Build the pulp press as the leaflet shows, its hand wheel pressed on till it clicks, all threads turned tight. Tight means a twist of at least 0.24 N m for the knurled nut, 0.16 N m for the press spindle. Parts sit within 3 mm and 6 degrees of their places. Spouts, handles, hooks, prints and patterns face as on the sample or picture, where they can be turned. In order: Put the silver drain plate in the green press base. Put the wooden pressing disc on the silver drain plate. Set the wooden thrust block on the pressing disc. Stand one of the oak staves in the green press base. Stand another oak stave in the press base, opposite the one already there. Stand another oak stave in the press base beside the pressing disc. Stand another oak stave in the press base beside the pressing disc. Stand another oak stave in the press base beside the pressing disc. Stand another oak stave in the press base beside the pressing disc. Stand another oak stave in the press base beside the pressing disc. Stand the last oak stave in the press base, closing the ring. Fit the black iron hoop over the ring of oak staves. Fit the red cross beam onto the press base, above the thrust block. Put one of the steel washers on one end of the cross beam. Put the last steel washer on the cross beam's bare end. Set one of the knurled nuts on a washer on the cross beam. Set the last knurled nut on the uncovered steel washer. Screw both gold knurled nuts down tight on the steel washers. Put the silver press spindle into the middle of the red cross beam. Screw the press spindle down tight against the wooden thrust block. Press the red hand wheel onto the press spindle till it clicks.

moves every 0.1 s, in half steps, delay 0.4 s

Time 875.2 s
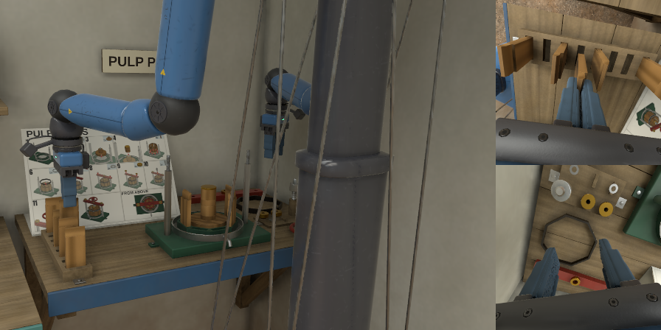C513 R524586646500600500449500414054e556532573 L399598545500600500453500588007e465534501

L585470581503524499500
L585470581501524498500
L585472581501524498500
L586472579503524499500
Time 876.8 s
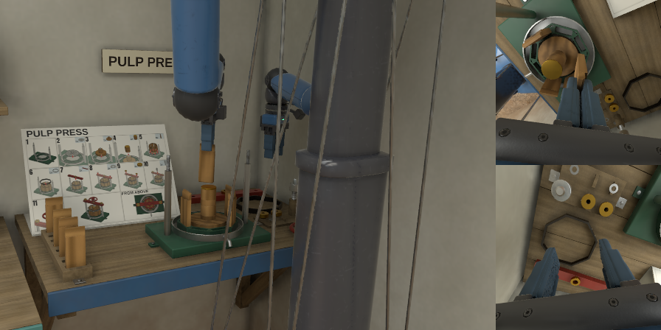C513 R524586646500600500449500414054e556532573 L477574603499600500522500598007e474530523

hold
hold
hold
L500520500
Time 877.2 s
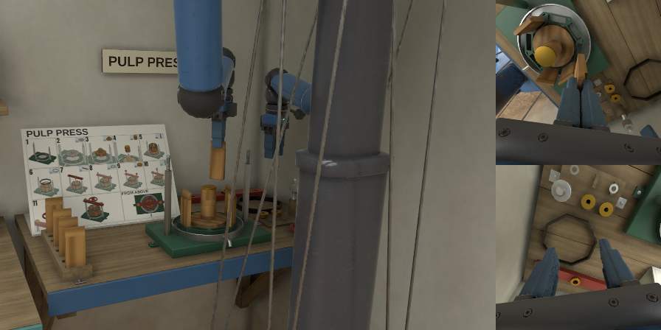C513 R524586646500600500449500414054e556532573 L482573605500600500527500596007e476529526

L500542500
L501560498
L500568500
L500572500
L500568500
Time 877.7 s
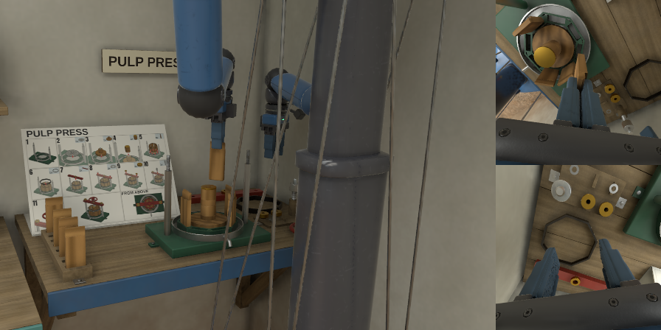C513 R524586646500600500449500414054e556532573 L482575605500600500527500596007e475529526

L500554500
L500538500
L500526500
L501520498
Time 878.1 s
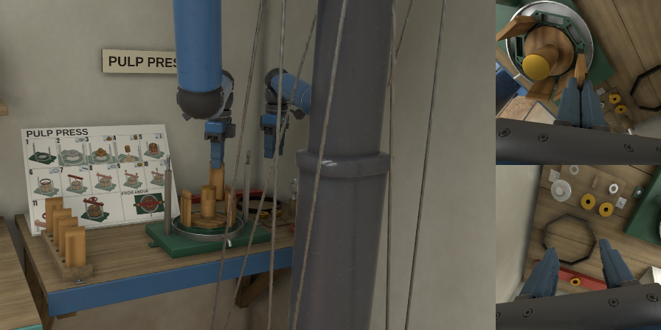C513 R524586646500600500449500414054e556532573 L482589605500600500527500596007e475530525

L501520498
L500518500
L500510500
hold
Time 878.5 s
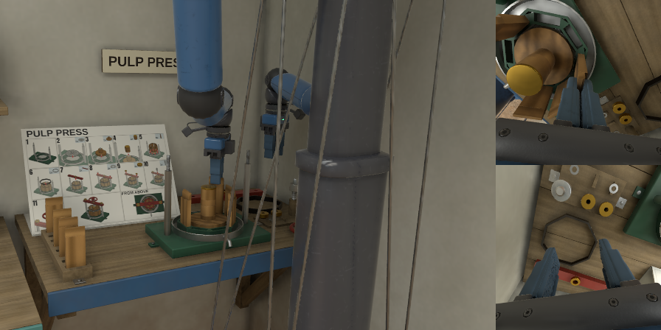C513 R524586646500600500449500414054e556532573 L482599605500600500527500596007e475529526

hold
L500500500500500500511
hold
hold
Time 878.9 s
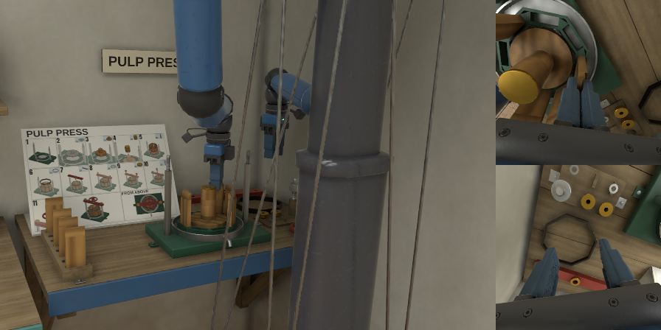C513 R524586646500600500449500414054e556532573 L482603605500600500527500596007e475529526

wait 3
R496508498500498500468 L501488498
R492522499500496500500 L501470498
R483546499500492500500 L497456492501498498500
R475570498500486500500 L489454480500496500500
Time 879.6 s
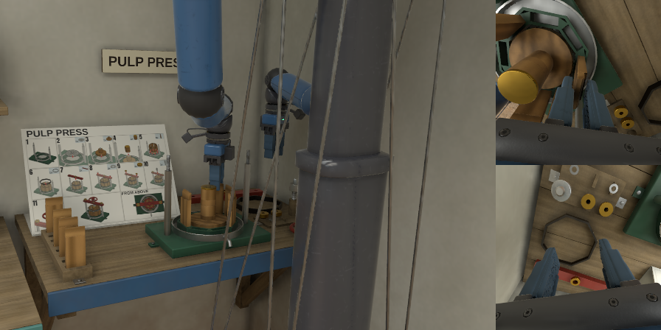C513 R524586646500600500449500414054e556532573 L482603605500600500527500596018e475529526

R469586496500482500500 L476462453500490500500
R467594497502480501500 L461472423500484500500
R467594497502482501500 L451482399500480500500
R467590497500482500500 L449488390500478500500
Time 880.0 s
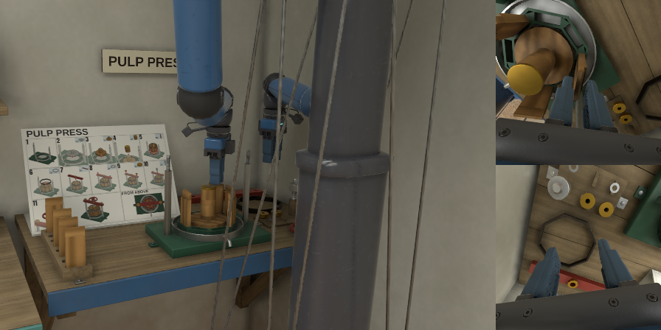C513 R522592646500600500452500412044e555532573 L482597604501600501526499596018e475530525

R473574497502484501500 L444494390498476499500
R481552499502490501500 L439498392497476501500
R490532498499494502500 L432502398497476501500
R496512500 L425508405499476502500
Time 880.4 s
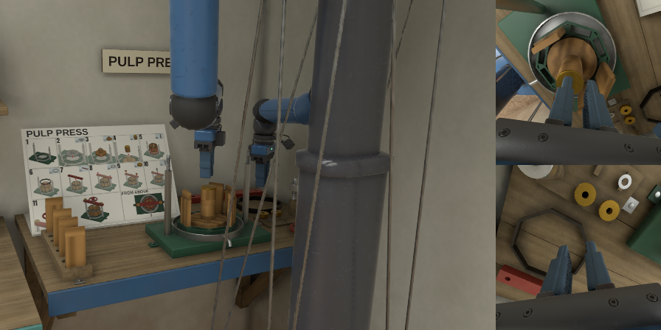C513 R515612646500600499465500406022e551530578 L474590589501600501516499599018e473534508

L418512411499476502500
L412514415499474502500
L409516418499474502500
L405518421497476501500
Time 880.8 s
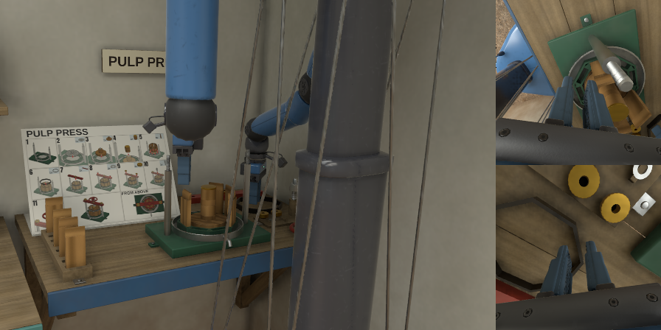C513 R510625645500600499473499404022e545526585 L461589566501600501498499600018e474534487

L404520423497476501500
L404520425499474502500
L405522426499474502500
L409524427499476502500
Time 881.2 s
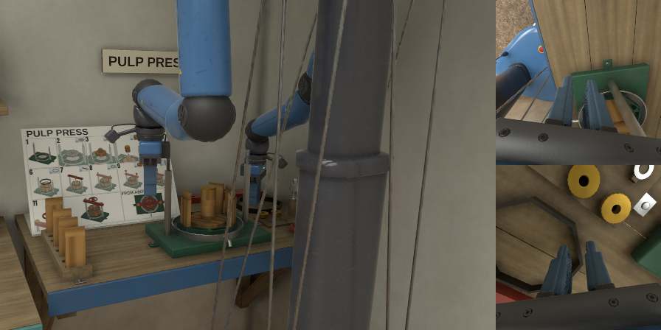C513 R510625645500600499473499404022e545526586 L442592548500600501479499598018e483532478

L422522439497480501500
L441518456497486501500
L463512474499492502500
L485506489499496502500
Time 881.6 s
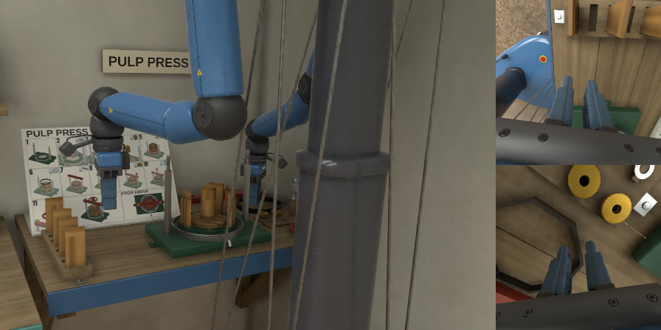C513 R511625645500600499473499404022e545526586 L422596531501600501461500592018e487533486

hold
hold
L500514500
L500530500
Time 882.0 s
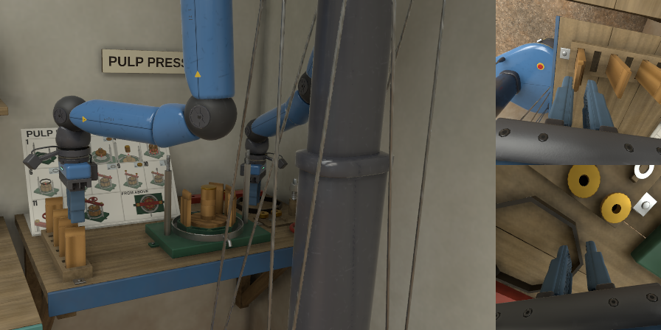C513 R510625645500600499473499404022e545526586 L409600521501600501451500587018e483534492

L500534500
L500530500
L500518500499502502500
L501506498
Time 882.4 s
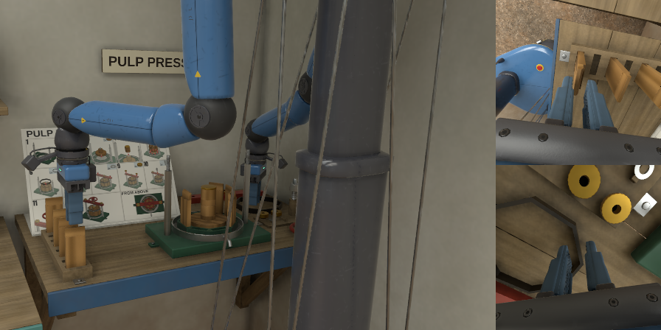C513 R511625645500600499473499404022e545526586 L409602521500600500451500587018e482534492

L501500498500500500500
L500500500500500500482
L500500500500500500500
hold
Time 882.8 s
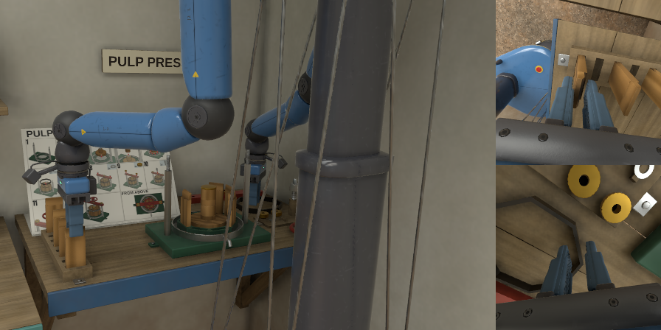C513 R510625645500600499473499404022e545526586 L408608521500600500451500587018e482534492

hold
hold
hold
hold
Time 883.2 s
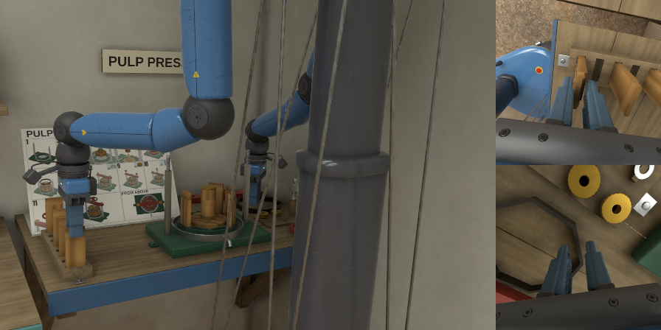C513 R510625645500600499473499404022e545526586 L409608521500600500451500587018e482534492

hold
L500478500
L502458501500498500500
L507456505500492500500
L517462511500482500500
L537466526500458500500
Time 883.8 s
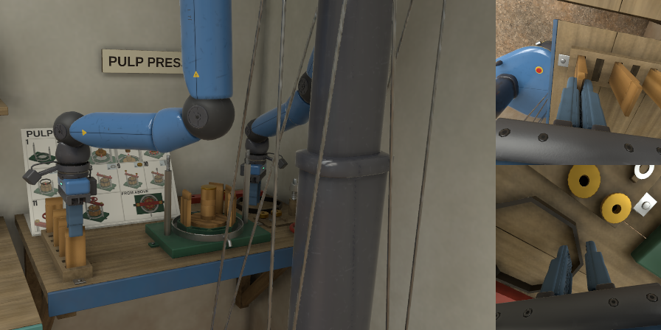C513 R510625645500600499473499404022e545526586 L409608521500600500451500587007e482534492

L555468538500436500500
L566472545500424500500
L569476548501418498500
L569478548501418498500
